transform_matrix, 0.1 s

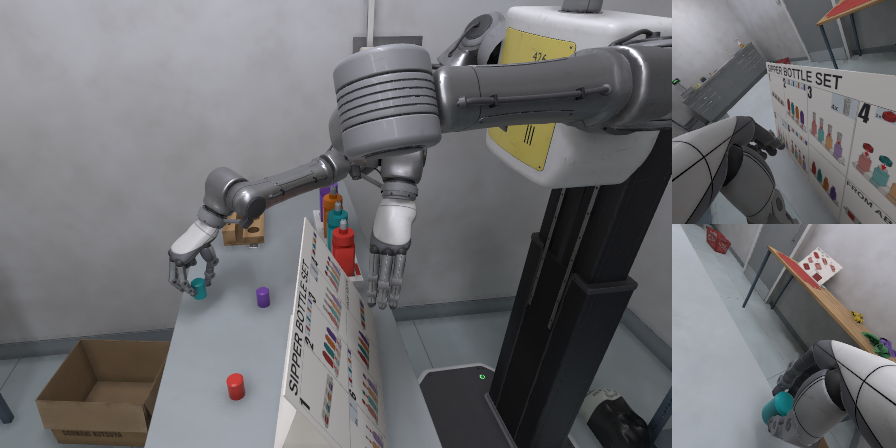R 781 -54 82, 0 -1 -100, 87 50 0, 22, tips 15 29 134, 26 66 136, 6 68 135, -11 45 63. L 414 140 209, 0 0 -100, -35 -94 0, 104, tips 9 10 133, 25 -112 135, 6 -113 135, -11 -113 131. Base. Camera 594 745 696, -13 -85 -51, -99 15 1
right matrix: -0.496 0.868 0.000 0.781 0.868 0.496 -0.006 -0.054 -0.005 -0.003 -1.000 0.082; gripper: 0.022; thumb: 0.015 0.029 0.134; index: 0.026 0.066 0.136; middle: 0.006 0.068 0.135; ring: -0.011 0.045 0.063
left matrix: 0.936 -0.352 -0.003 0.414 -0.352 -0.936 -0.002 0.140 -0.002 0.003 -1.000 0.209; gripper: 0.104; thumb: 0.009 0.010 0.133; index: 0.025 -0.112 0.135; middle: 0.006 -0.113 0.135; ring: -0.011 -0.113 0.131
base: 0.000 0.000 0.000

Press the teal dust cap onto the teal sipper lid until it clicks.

right matrix: -0.497 0.868 -0.004 0.782 0.868 0.497 -0.006 -0.054 -0.003 -0.006 -1.000 0.083; gripper: 0.008; thumb: 0.018 0.060 0.123; index: 0.023 0.049 0.129; middle: 0.006 0.054 0.129; ring: -0.011 0.045 0.061
left matrix: 0.936 -0.352 -0.003 0.414 -0.352 -0.936 -0.002 0.140 -0.002 0.003 -1.000 0.208
